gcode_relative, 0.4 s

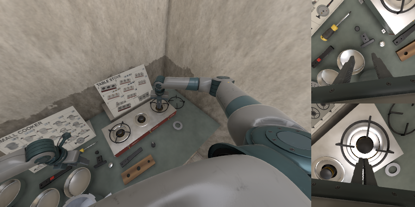R 600 -236 156, 0 0 -100, -46 -89 0, 5. L 365 329 187, 0 0 -100, -26 -97 0, 53. Base. Camera 127 -26 853, 58 -22 -78, -35 -94 0

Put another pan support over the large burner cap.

T1 G91 G1 X0.5 Y-0.2 Z-24.2 A0.0 B0.0 C0.0 S0.0
